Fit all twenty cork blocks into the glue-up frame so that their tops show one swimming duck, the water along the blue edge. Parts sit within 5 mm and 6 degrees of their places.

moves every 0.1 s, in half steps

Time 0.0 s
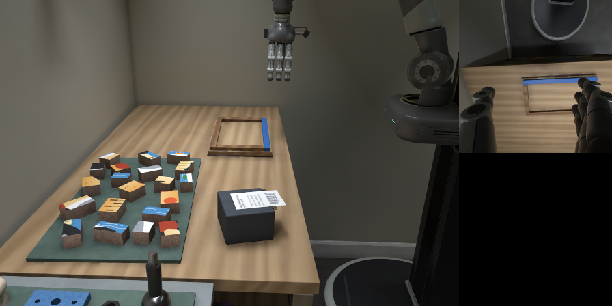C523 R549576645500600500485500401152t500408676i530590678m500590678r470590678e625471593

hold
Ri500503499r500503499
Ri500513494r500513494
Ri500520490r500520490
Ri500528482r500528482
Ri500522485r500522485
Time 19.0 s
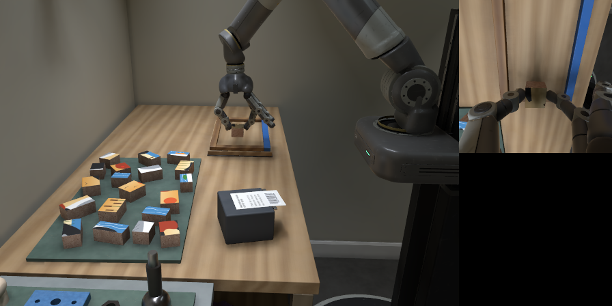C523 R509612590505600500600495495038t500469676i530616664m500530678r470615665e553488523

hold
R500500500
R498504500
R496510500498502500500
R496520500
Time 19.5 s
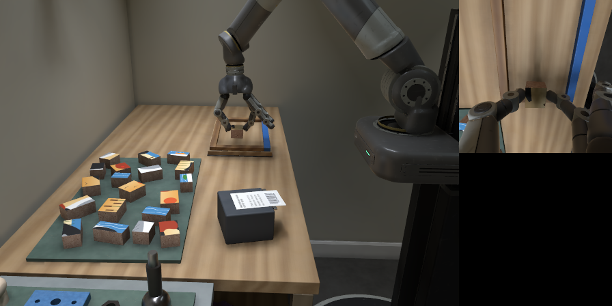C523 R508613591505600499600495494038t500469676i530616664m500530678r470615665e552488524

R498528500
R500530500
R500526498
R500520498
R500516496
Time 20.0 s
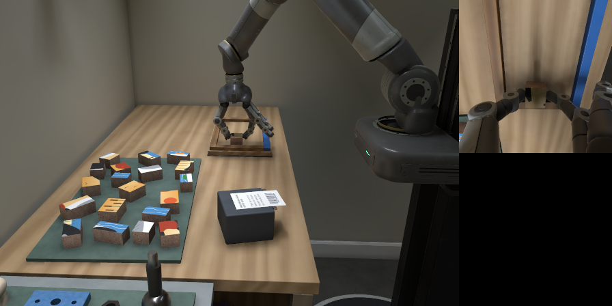C523 R508620590505600499600495494038t500469676i530616664m500530678r470615665e549492525

R500510498
R500506500500500502500
hold
hold
hold
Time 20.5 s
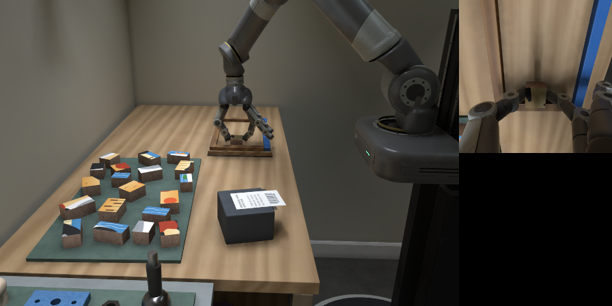C523 R508622590504600499600496494038t500469676i530616664m500530678r470615665e548492526

R500500498t500501500i500502499m500498500r500502498
Rt500501500i500501500m500499500r500501500
R500500500t500498500m500502500
Rt500497500m500503500
Rt500495500i500499501m500504500r500501500
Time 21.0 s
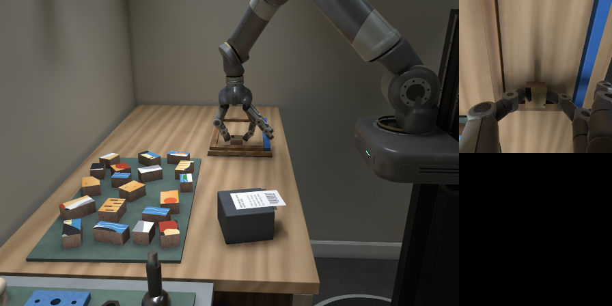C523 R508622590504600499600496494042t500467676i530616664m500532678r470615665e548492526

Rt500495500i500502498m500504500r500502499
Rt500496500i500505496r500506496
Ri500507494r500507494
Ri500506495r500507494
Rt500499500i500503497
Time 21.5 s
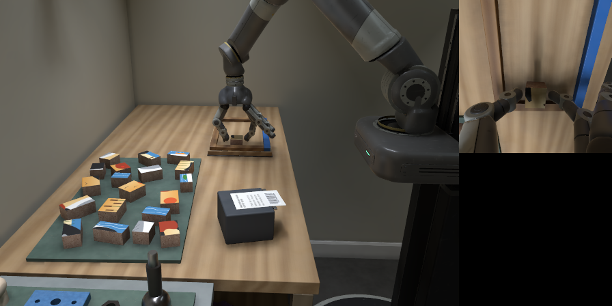C523 R508622590504600499600496494050t500462676i530622659m500536678r470622660e548492526

Ri500502498r500504496
Ri500502498
Ri500504496
Rr500504496
R498484496500498500500t500491500m500509500
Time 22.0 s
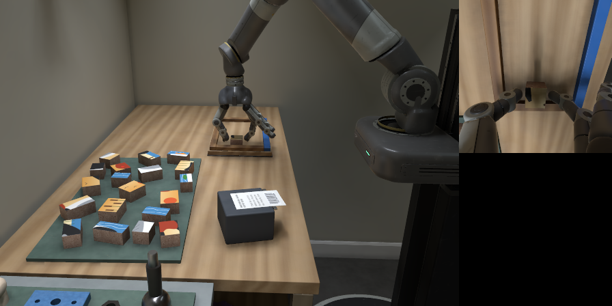C523 R508622590504600499600496494050t500462676i530622660m500536678r470621660e548492526

R494460490500496500500t500487500m500513500
R483454473500490500500i500503497
R470468455500484498500
R455484434500476498500
R442492415500468500500
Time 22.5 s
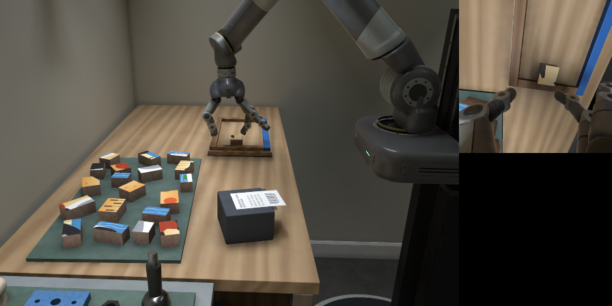C523 R500613578504600500599496510075t500450676i530621660m500548678r470622660e552488519

R438494405500464500500i500503497
R436494401500464500500
R436496403500464500500
R434496403500464500500i500503497
R436498403500464500500
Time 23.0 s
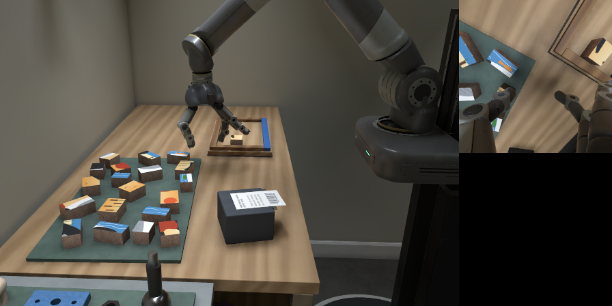C523 R482612551504600502590495544075t500450676i530619662m500548678r470622660e550488508

R436498403500464500500i500503497e489510473
R436500403500464500500i500503497
R436500403500466502500i500503497
R434502403498464502500i500503497
R436502403498464500500
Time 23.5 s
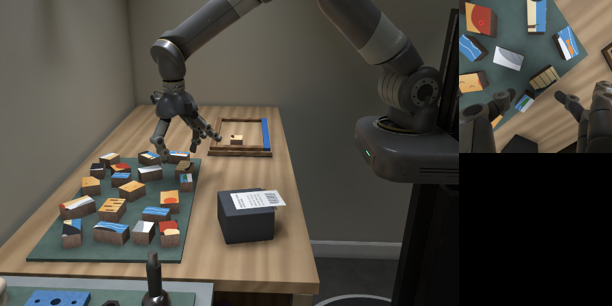C523 R465612524504600503569495572076t500450676i530616664m500548678r470622660e546493500

R436504405500464500500
R436506403500464502500
R436506403500464502500i500506495
R436506405500464502500
R436508405498464502500
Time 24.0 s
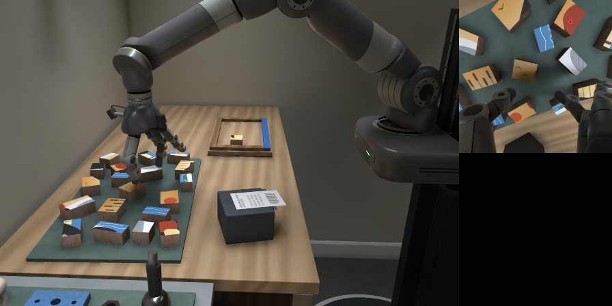C523 R449613500502600505544495590076t500450676i530617664m500548678r470622660e537505491

R436510401498466502500i500505496
R442510411500468502500i500505496
R449508424500472502500i500505496
R461506442498478502500i500504496
R472506457498484502500i500503497
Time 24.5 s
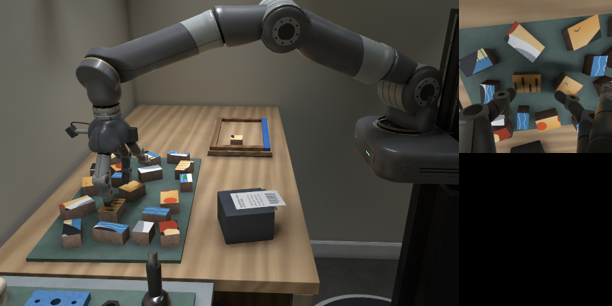C523 R433615477501600505516495599076t500449676i530623659m500548678r470622660e529522485

R481504473500490502500
R489502483500494500500
R494500494498496500500
hold
hold
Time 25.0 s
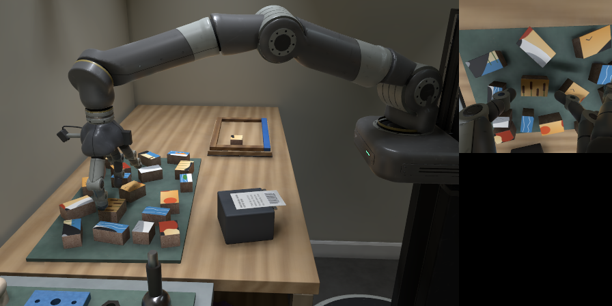C523 R431616473500600505511495599076t500449676i530624657m500548678r470622660e527527484

hold
R500502500
R498514500
R498526500500502500500
R498532500
R500530500
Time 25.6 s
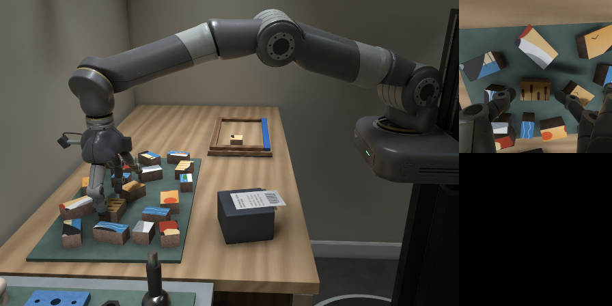C523 R431620473501600504512495599076t500449676i530624657m500548678r470622660e526530484

R502522502
R500514502
R500506500
hold
hold
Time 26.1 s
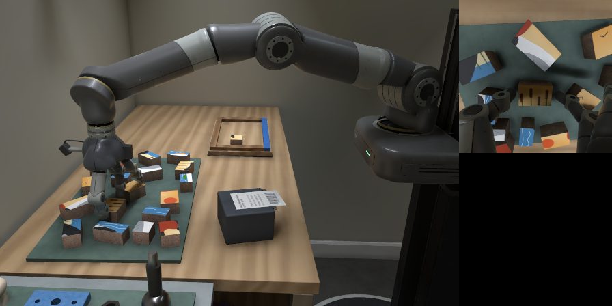C523 R431624473500600504512496599076t500449676i530624657m500548678r470622660e525531484

hold
Rt500504500m500496500r500503497
Rt500505500m500495500
Rm500495500
Rt500505500m500495500
Rt500505500m500495500
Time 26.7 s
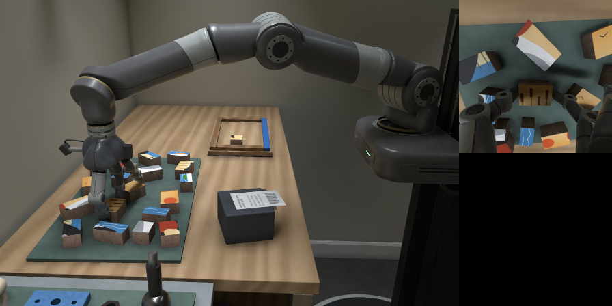C523 R431624473500600504512496599065t500455676i530624657m500543678r470621660e525531484

Rt500505500m500495500
Rt500501500m500499500
Rt500502499i500498502m500497499r500502498
R500498500i500495504r500501499
R500484500i500494505m500496499r500500499
R500466502t500502500i500494505r500501499
R504450508
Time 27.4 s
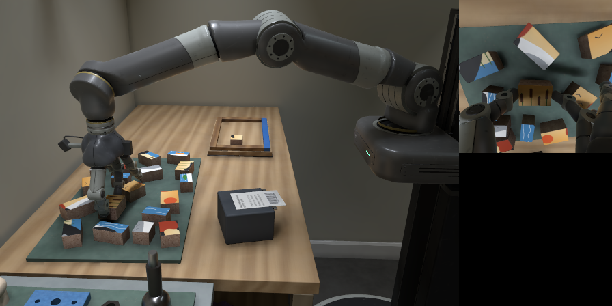C523 R431621473500600504512496599062t500456675i530619662m500541678r470617664e526529484

R507446520i500497502r500503498
R516456541
R525472563
R536486588
R543492606500498500500
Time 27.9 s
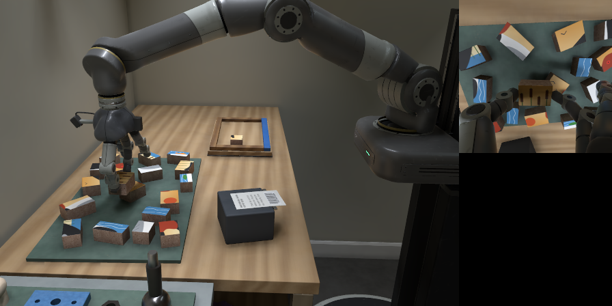C523 R436611487500600504512496599062t500456676i530616664m500541678r470620662e531515489

R545494616
R545494616
R545496614
R547496614500498498500
R547496614e522468555
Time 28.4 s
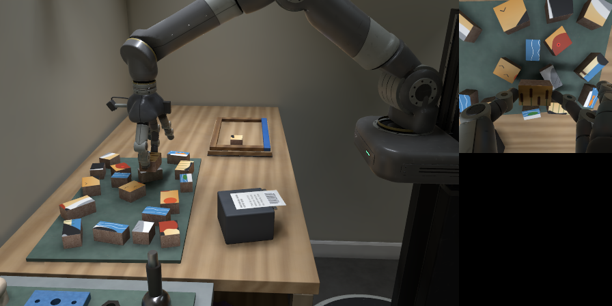C523 R449610519500600504510496599062t500456676i530616664m500541678r470620661e538501502

R545498614
R545498616
R545498614502498500500
R545498614
R545498614
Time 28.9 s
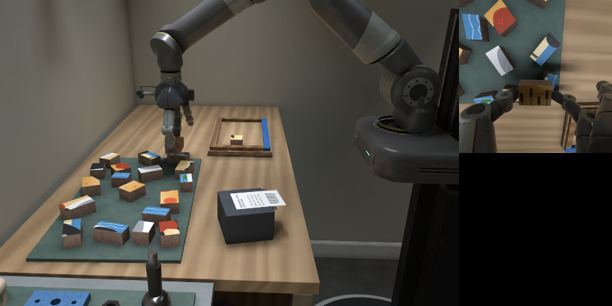C523 R460610547500600504509496600062t500456676i530616664m500541678r470620661e544495517

R545498614500500498500
R545500614
R545500614
R545500614500498500500
R545502614
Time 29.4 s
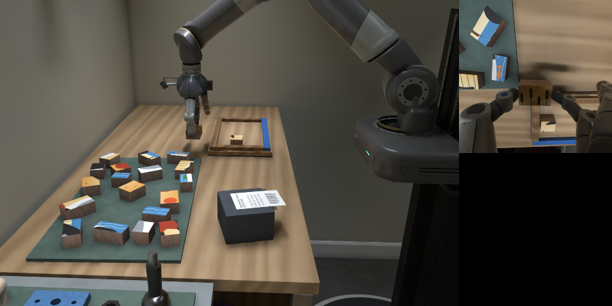C523 R474609582500600504508496600062t500456676i530616664m500541678r470620661e547495531

R547502614
R545502614502500500500
R545502614
R545502614
R547504616500498500500
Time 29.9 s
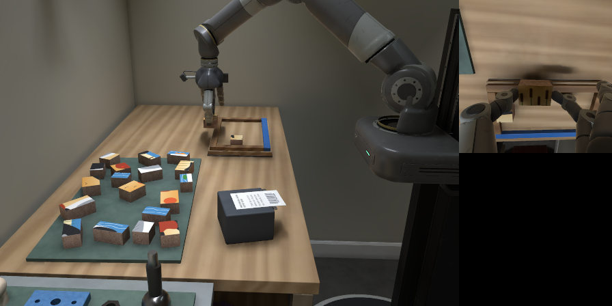C523 R486610614500600504507496600062t500456676i530616664m500541678r470620661e549500547

R547504614
R545504612
R540502600502500502500
R532502584
R525502561502498500500
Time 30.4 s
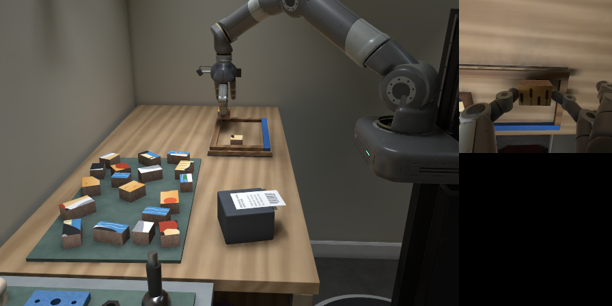C523 R497611640500600504506496600062t500456676i530616664m500541678r470620661e553510564

R518502545
R509500526
R505498514
hold
R500500502
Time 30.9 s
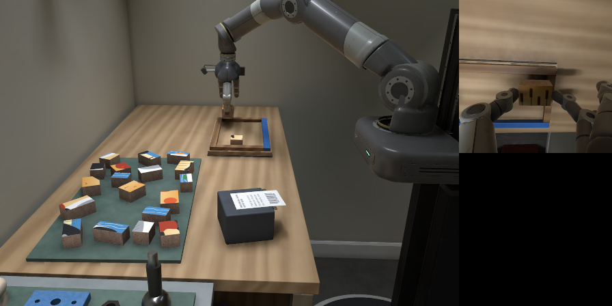C523 R500611649500600505505495600062t500456676i530616664m500541678r470620661e554514568

hold
hold
R500504498
R498508498498498500500
R498520498
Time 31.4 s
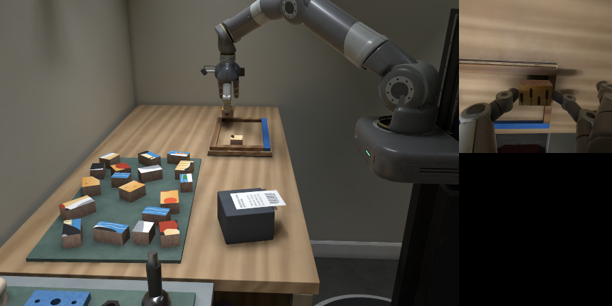C523 R500612649500600504505496600062t500456676i530616664m500541678r470620661e553514568

R500532500
R500532498
R498526500
R498520502
R498516504
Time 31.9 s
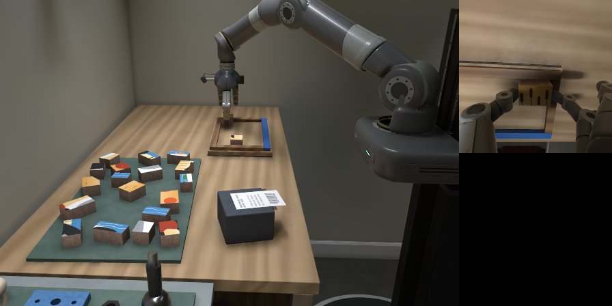C523 R500620649500600504504496600062t500456676i530616664m500541678r470620661e552518570

R498510504
R498506500
R500502500
hold
hold
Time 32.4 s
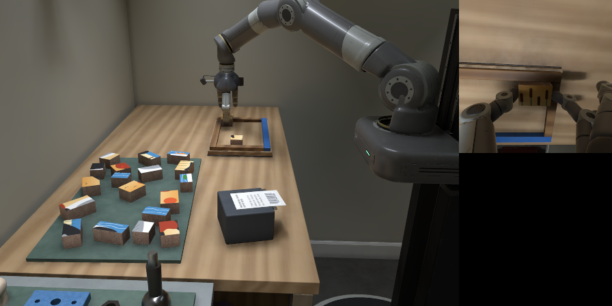C523 R499621650500600504504496600062t500456676i530616664m500541678r470620661e552519570

R500502500i500499501m500498500r500499500
Rt500501500i500500501m500499500r500499500
Rt500499500i500500499m500501500r500501500
Rt500497500m500502500r500501500
Rt500496500m500504500r500501500
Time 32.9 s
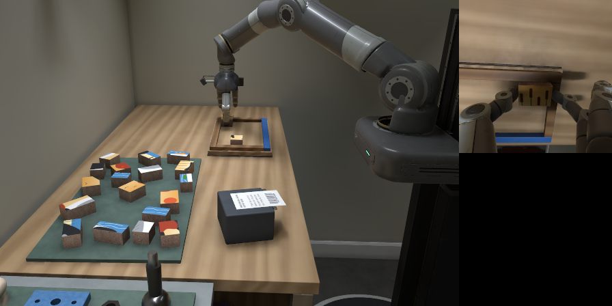C523 R499622650500600504504496600065t500454676i530613667m500542678r470620661e552519570

Rt500495500i500497501m500505500
Ri500508493m500505500r500502498
Ri500511491r500503497
Ri500513489r500504496
Ri500512490
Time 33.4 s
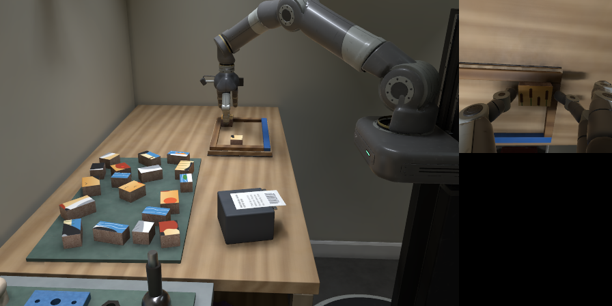C523 R499622650500600504504496600074t500450676i530616665m500547678r470619662e552519570

hold
Ri500508493r500503497
Ri500505496
Rt500501500i500504496m500499500r500505495
R498484494t500505500m500495500
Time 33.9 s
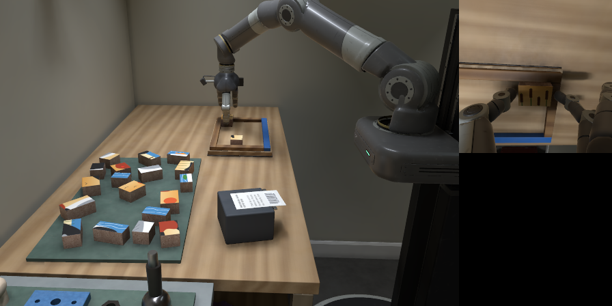C523 R499621650500600504504496600074t500450676i530623659m500547678r470618663e552519570

R495460486500498500500i500502498
R487454469500494500500t500505500m500495500
R478468447500490500500t500505500m500495500e503458468
R468484420500486500500t500505500m500495500e500452458
R459490398500482500500t500502500i500498502m500497500r500505496
